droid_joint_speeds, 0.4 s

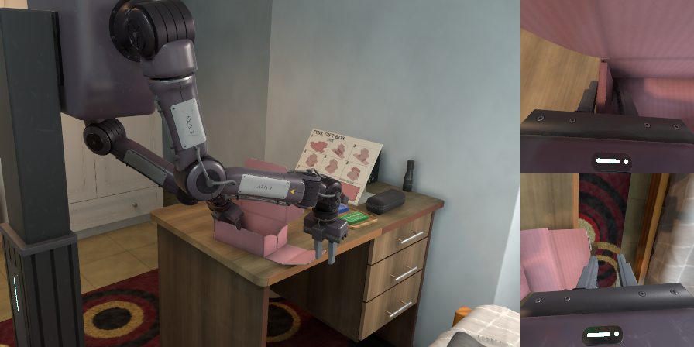R joints 11 2 13 69 -9 -71 -15, 526 -302 39, 17 3 -99, 18 -98 0, 29. L joints 13 2 -61 62 46 -52 26, 491 54 24, 58 25 -77, 16 -97 -20, 29. Torso joints 850. Base. Camera -387 -986 610, 66 69 -29, 73 -68 4

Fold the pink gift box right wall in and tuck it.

[0.06, 0.03, -0.01, -0.22, 0.01, 0.16, -0.02, 0.73, 0.00, 0.00, 0.00, 0.00, 0.00, 0.00, 0.00, 0.73, 0.000, 0.000, 0.000, 0.000]
